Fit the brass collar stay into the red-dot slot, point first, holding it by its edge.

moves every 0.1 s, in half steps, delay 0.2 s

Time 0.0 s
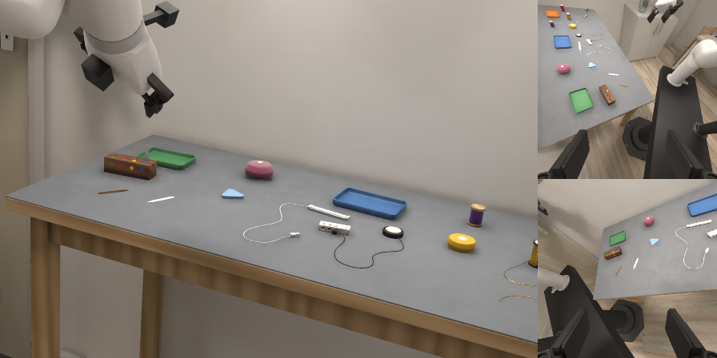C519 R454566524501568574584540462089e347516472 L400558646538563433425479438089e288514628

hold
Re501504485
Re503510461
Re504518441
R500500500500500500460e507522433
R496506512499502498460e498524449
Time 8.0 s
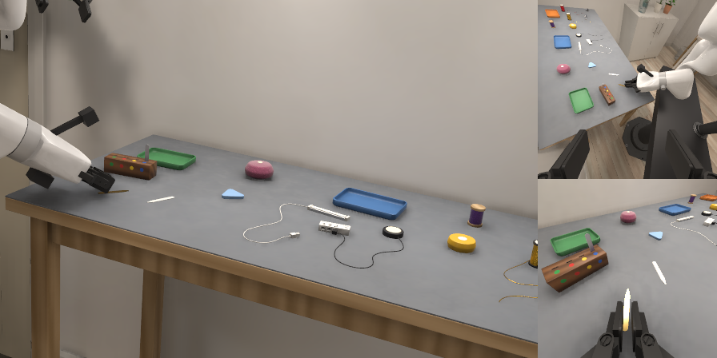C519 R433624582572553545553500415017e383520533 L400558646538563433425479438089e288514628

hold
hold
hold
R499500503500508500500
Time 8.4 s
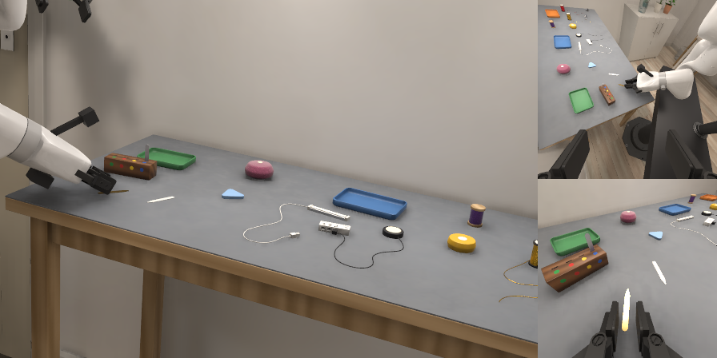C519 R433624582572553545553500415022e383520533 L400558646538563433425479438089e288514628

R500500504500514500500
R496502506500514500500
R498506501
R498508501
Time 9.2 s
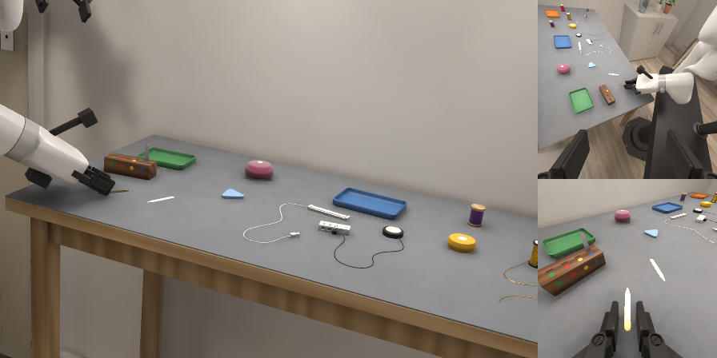C519 R433625583575553539546500411022e382521535 L400558646538563433425479438089e288514628

hold
R500506500500500500490
R502506499498500501490
R500506500498500501490
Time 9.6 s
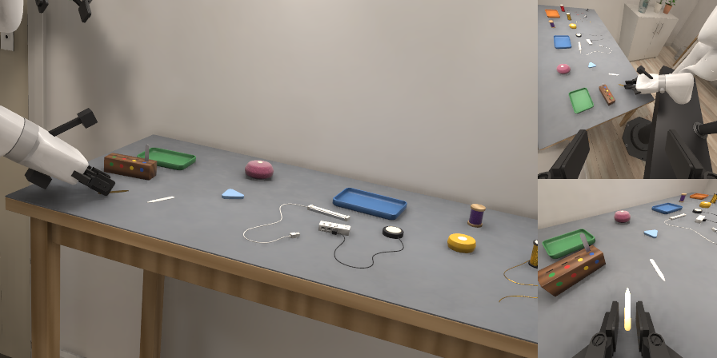C519 R433625583575553539546500411022e382522536 L400558646538563433425479438089e288514628

R502506499498500501495
hold
hold
hold
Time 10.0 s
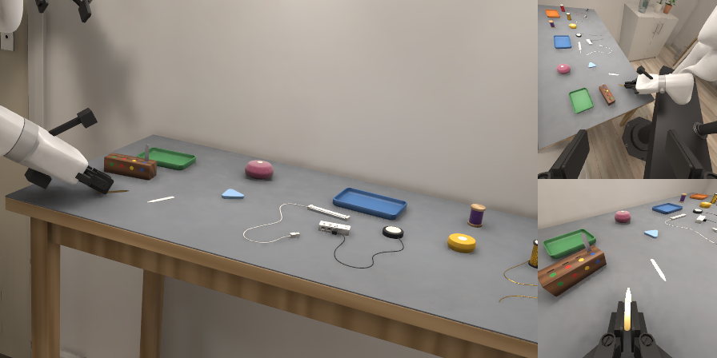C519 R433625583575552539546500411008e382522536 L400558646538563433425479438089e288514628

hold
R503502497
R503498497
R503488497
R501480497
R498478501
R498484501
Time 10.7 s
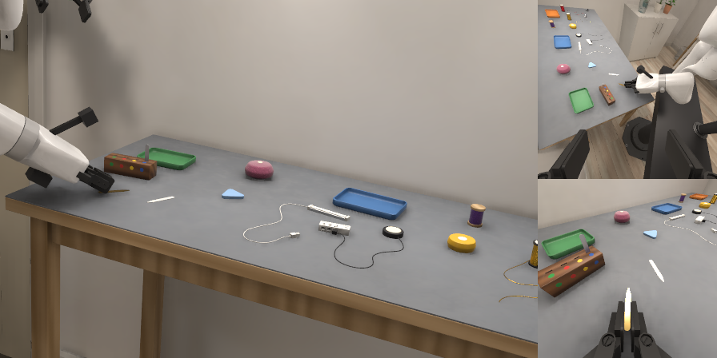C519 R433625583575553539546500411007e382521535 L400558646538563433425479438089e288514628

hold
hold
R500498500
hold
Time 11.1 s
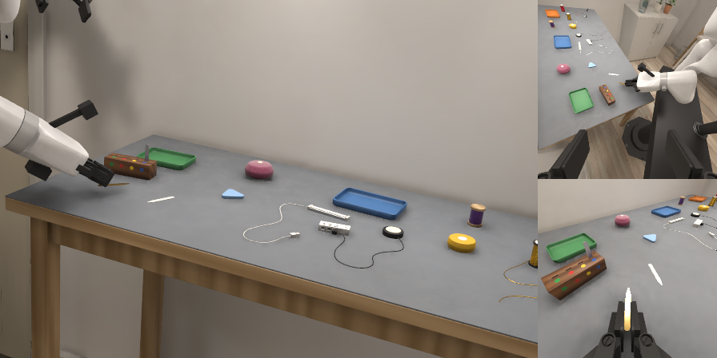C519 R433621583575553539546500411007e382519532 L400558646538563433425479438089e288514628

hold
R502496499500506504500
R503490501496512508500
R504480505496520512500
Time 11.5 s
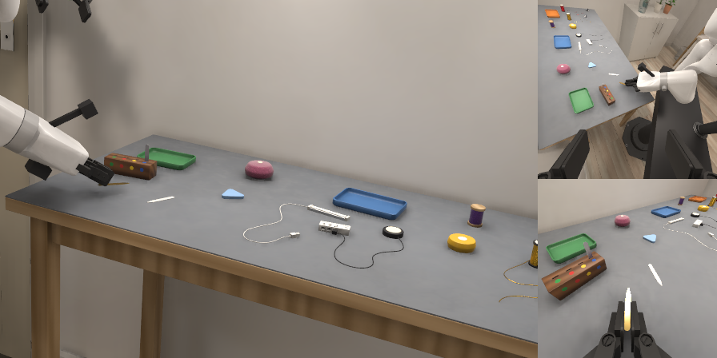C519 R433621583575553539546500411007e382518532 L400558646538563433425479438089e288514628

R504478505493526515500
R504474505493532522500
R503472508492536524500
R502472510494538525500
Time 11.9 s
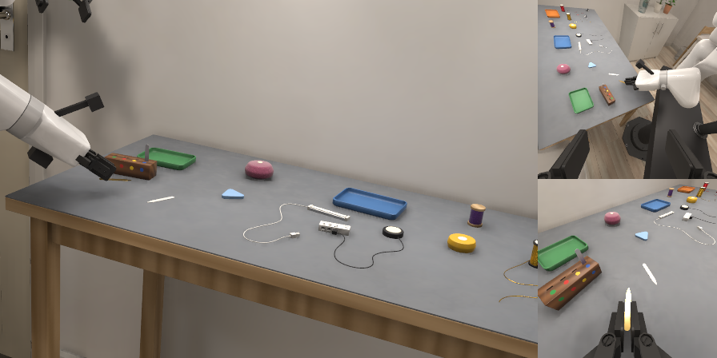C519 R434618583575560528534500406007e382516528 L400558646538563433425479438089e288514628

R502474512494538525500
R504476511497538527500
R507476512497538527500
R507478514500538528500
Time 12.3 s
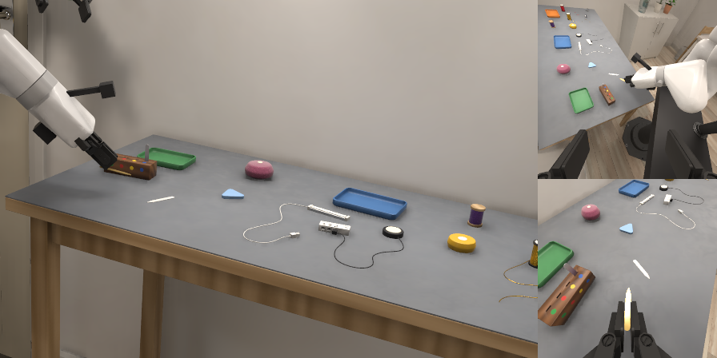C519 R434613585569572509512501401007e385515527 L400558646538563433425479437089e288514628

R507480512500538528500
R507480514502538527500
R506480515503538526500
R508482516505538526500
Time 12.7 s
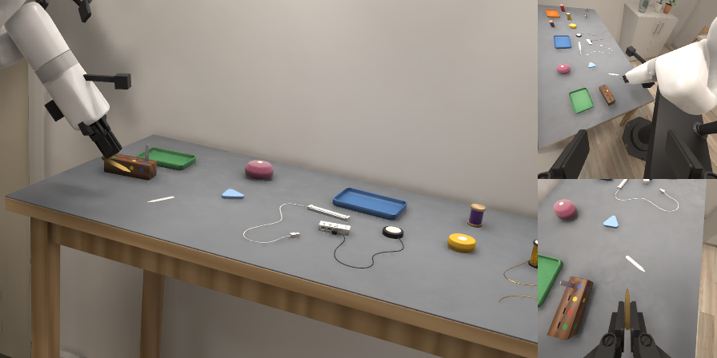C519 R435609587559581496491502400006e391518530 L400558646538563433425479437089e288514628

R506484515506536523500
R506490511504526518500
hold
hold
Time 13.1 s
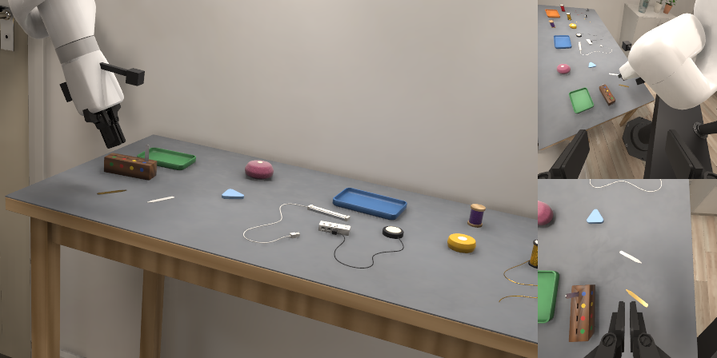C519 R436605590543589487468502405006e398522534 L400558646538563433425479437089e288514628

hold
R499502498500494496516
R500506494501488491500
R494512489501480487500
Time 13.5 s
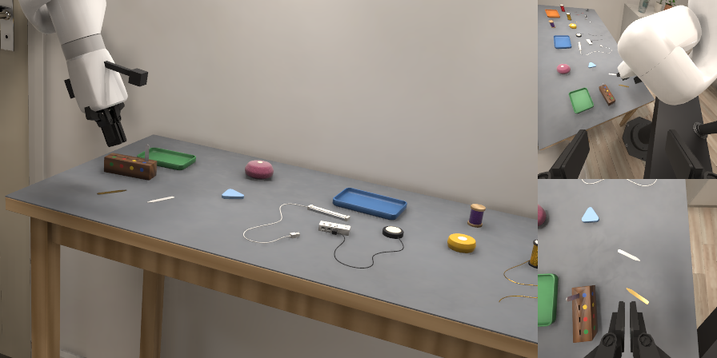C519 R437605590539591486462502407006e400523535 L400558646538563433425479438089e288514628

R496516489501478485500
R495520487501472480500
R495520487502468478500
R494522483502466476500
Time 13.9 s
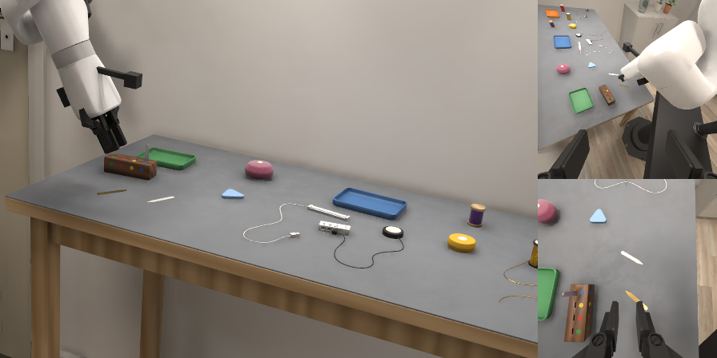C519 R436607589547588492474505403022e396520532 L400558646538563433425479438089e288514628

R494522485502466476500
R495522487502466476500
R496522489502466476500
R494522489502466476500
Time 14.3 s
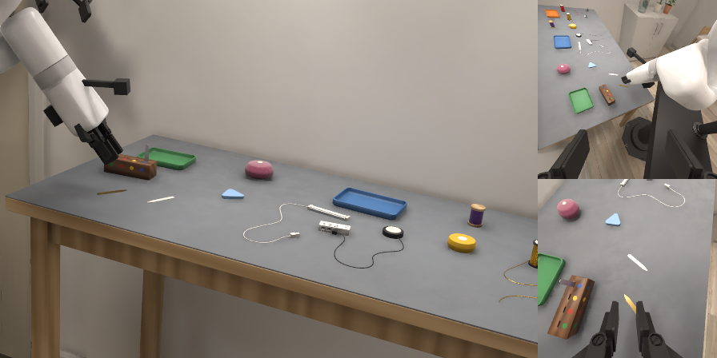C519 R435611586560580504496508400022e390516528 L400558646538563433425479438089e288514628

R494522489502466476500
R494522489504466475500
R495522491504466475500
R495524493504464475500
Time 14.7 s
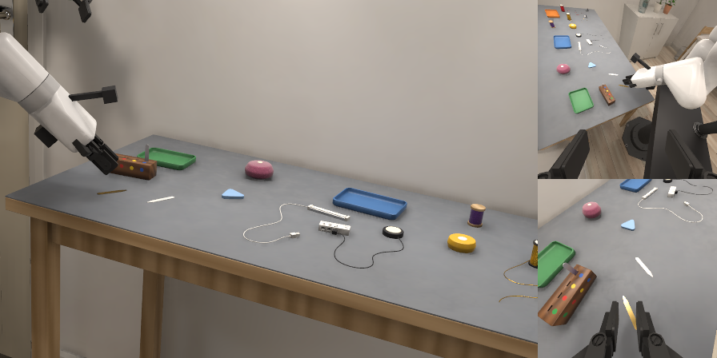C519 R435615584568572516515507401022e385514525 L400558646538563433425479438089e288514628

R496524495502464478500
R494522496503468480500
R495520498504472482500
R495516498503476484500
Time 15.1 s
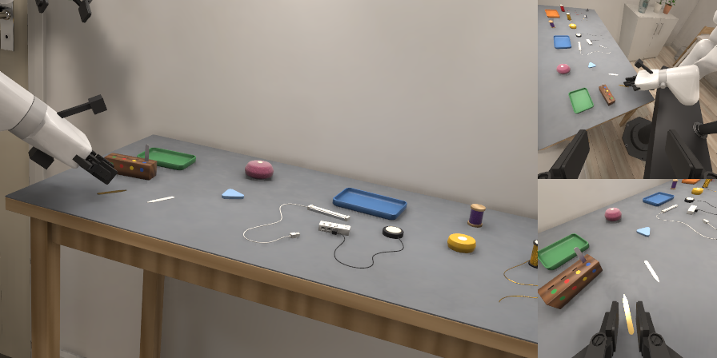C519 R434620583573560534540504408022e382515526 L400558646538563433425479438089e288514628

R497514499501480487500
R497512499
R500512500502494495500
R500508500
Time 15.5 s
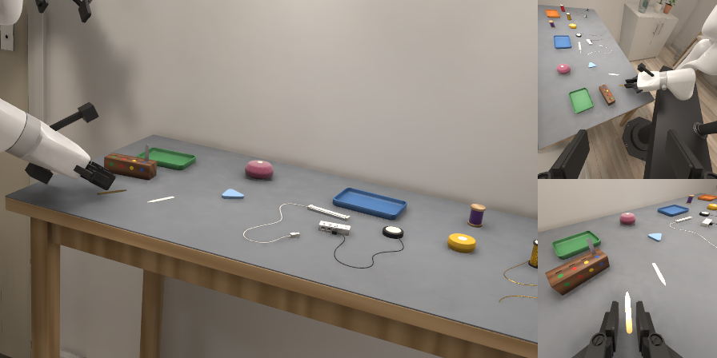C519 R433623583572553545552500415022e382518532 L400558646538563433425479438089e288514628

hold
hold
hold
R502504499500496500500
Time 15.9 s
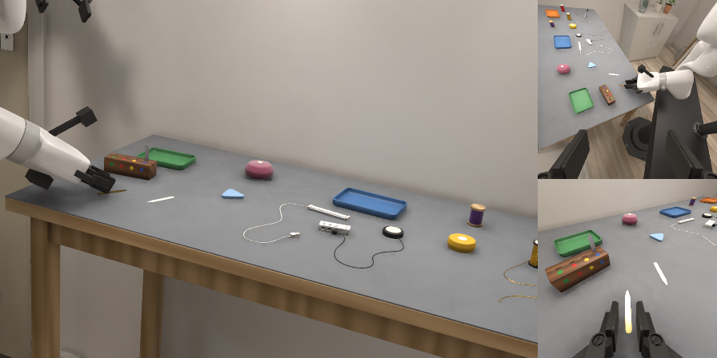C519 R433624582573551546553500415022e383521535 L400558646538563433425479438089e288514628

R503506497500492500500
R504508494
R501506497
R500506500
hold
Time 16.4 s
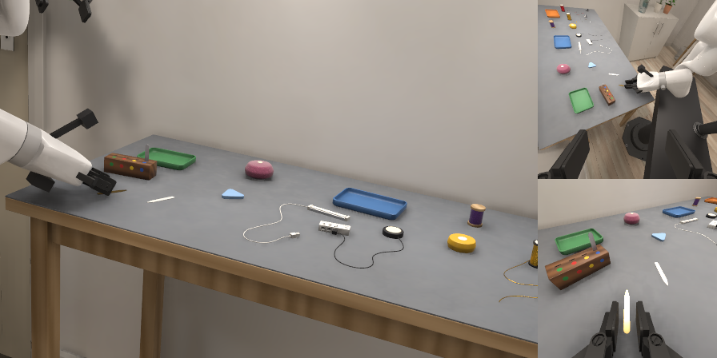C519 R433625582571551548556500417022e384521535 L400558646538563433425479438089e288514628

R500506500
hold
R500506500499500503490
R500506500499500503490
R500506500499500503490
